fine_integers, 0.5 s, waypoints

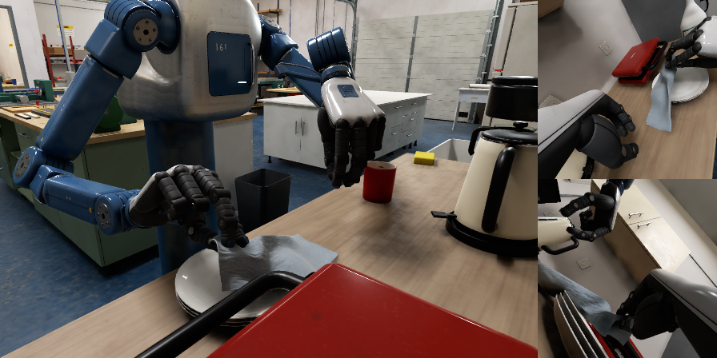R 663 -460 103, 95 -12 -30, 32 32 89, 0, tips 18 53 178, 34 69 178, 4 73 179, -15 61 79, -31 59 72. L 668 -169 133, 3 -1 -100, -81 58 -3, 25, tips 21 -44 177, 33 -90 178, 9 -90 178, -14 -57 94, -30 -56 85. Camera 989 -747 344, -62 71 -32, 75 66 0
66310,-46039,10329,11979,15311,7281,0,1792,5329,17775,3422,6903,17777,402,7282,17895,-1462,6082,7934,-3112,5919,7192,66848,-16908,13255,-14278,27769,-343,2465,2106,-4373,17681,3341,-8964,17829,894,-8973,17804,-1381,-5711,9373,-3026,-5554,8464

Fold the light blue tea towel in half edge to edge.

65447,-54602,10231,11573,15720,5949,0,2541,9223,16202,2872,5342,17137,715,5570,16965,-1499,6131,7899,-3030,5881,7228,68181,-19818,13256,-13139,28377,-449,2495,2117,-4343,17688,3316,-9031,17862,890,-9019,17809,-1385,-5713,9382,-2948,-5581,8494
